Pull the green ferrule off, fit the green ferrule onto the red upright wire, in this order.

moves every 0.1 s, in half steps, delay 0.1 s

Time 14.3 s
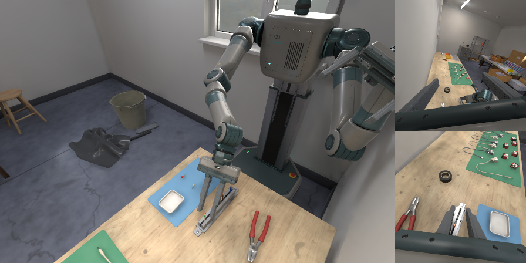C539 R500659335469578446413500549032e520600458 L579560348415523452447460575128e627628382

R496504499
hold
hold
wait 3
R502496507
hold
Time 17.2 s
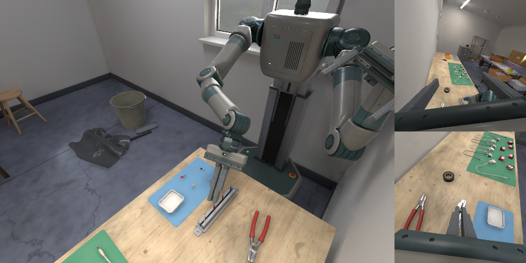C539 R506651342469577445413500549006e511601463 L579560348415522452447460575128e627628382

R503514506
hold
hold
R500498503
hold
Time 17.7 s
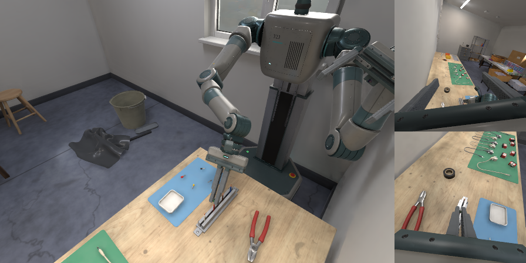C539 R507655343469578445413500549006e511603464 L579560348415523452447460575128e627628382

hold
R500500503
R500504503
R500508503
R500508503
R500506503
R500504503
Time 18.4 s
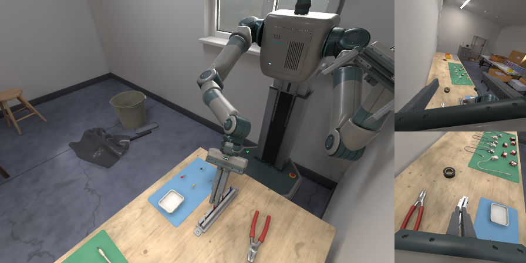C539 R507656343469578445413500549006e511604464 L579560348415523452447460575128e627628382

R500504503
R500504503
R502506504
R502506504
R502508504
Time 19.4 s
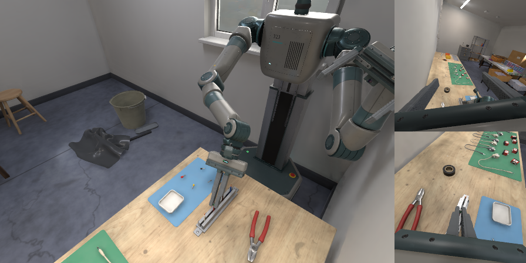C539 R507660343469578445413500549006e512605464 L579560348415523452447460575128e627628382

hold
hold
hold
R500500506500500500526
hold
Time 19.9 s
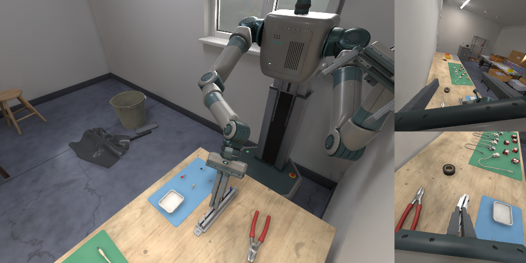C539 R507661343469578445413500549009e513606464 L579560348415523452447460575128e627628382

R499498504
hold
R500486503
R502468504
R505442510
R510416521
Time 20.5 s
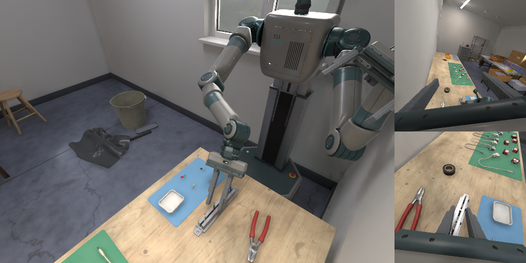C539 R507660343469578445413500549032e512606464 L579560348415523452447460575128e627628382

R516398532
R522394543
R522408546
R521426542
R515452531
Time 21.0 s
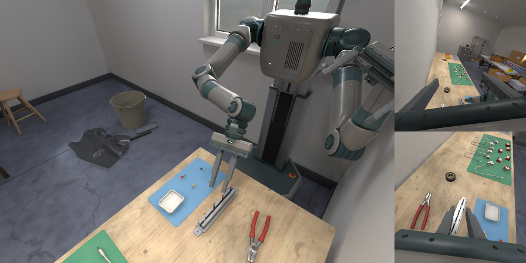C539 R511641349469577445413500549032e505599467 L579560348415522452447460575128e627628382

R508472518
hold
hold
hold
hold
hold
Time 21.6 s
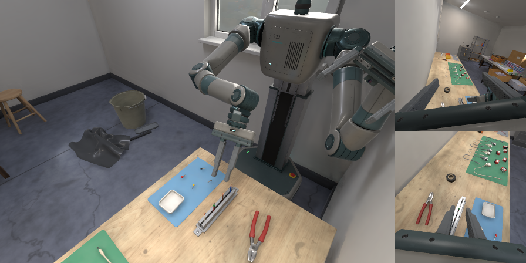C539 R513635353469578445413500549032e503596468 L579560348415523452447460575128e627628382

hold
R500500503
hold
hold
R500498503
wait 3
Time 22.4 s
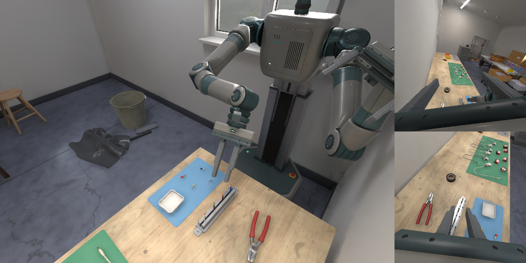C539 R513636353469578445413500549032e503597468 L579560348415523452447460575128e627628382

hold
hold
hold
hold
hold
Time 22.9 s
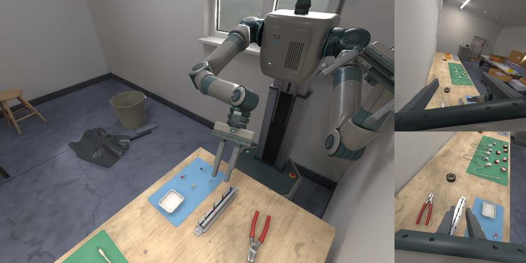C539 R513636353469578445413500549032e503597468 L579560348415523452447460575128e627628382

done
